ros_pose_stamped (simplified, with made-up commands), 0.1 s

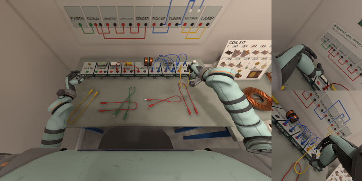R 461 -314 158, 29 -5 -96, 96 4 28, 12, tips 15 22 90, 14 56 92, 5 37 62. L 434 291 199, 76 -65 0, -65 -76 0, 11, tips 15 -23 90, 14 -57 91, 5 -37 62. Base. Head 0 55. Camera 104 0 577, 50 0 -86, 0 -100 0
right_pose: {position: {x: 0.4607, y: -0.3143, z: 0.1577}, orientation: {x: 0.688, y: 0.711, z: 0.081, w: 0.123}}
right_gripper: {position: 0.0117}
right_thumb: {thumb_x: 0.0149, thumb_y: 0.0222, thumb_z: 0.0903}
right_index: {index_x: 0.0143, index_y: 0.0563, index_z: 0.0917}
right_middle: {middle_x: 0.0054, middle_y: 0.0366, middle_z: 0.0620}
left_pose: {position: {x: 0.4338, y: 0.2907, z: 0.1993}, orientation: {x: 0.663, y: -0.246, z: 0.664, w: 0.243}}
left_gripper: {position: 0.0114}
left_thumb: {thumb_x: 0.0146, thumb_y: -0.0228, thumb_z: 0.0901}
left_index: {index_x: 0.0143, index_y: -0.0568, index_z: 0.0912}
left_middle: {middle_x: 0.0054, middle_y: -0.0367, middle_z: 0.0622}
base: {forward: 0.0000, left: 0.0000, turn_left: 0.000}
head: {pan: 0.001, tilt: 0.962}

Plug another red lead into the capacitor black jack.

right_pose: {position: {x: 0.4600, y: -0.3027, z: 0.1498}, orientation: {x: 0.663, y: 0.738, z: 0.061, w: 0.113}}
right_thumb: {thumb_x: 0.0148, thumb_y: 0.0220, thumb_z: 0.0905}
right_index: {index_x: 0.0149, index_y: 0.0570, index_z: 0.0914}
right_middle: {middle_x: 0.0054, middle_y: 0.0367, middle_z: 0.0621}
left_pose: {position: {x: 0.4338, y: 0.2907, z: 0.1993}, orientation: {x: 0.662, y: -0.247, z: 0.664, w: 0.242}}
left_gripper: {position: 0.0115}
left_thumb: {thumb_x: 0.0145, thumb_y: -0.0229, thumb_z: 0.0901}
left_index: {index_x: 0.0138, index_y: -0.0574, index_z: 0.0909}
left_middle: {middle_x: 0.0054, middle_y: -0.0368, middle_z: 0.0616}
base: {forward: 0.0002, left: 0.0002, turn_left: 0.000}
head: {pan: 0.000, tilt: 0.960}
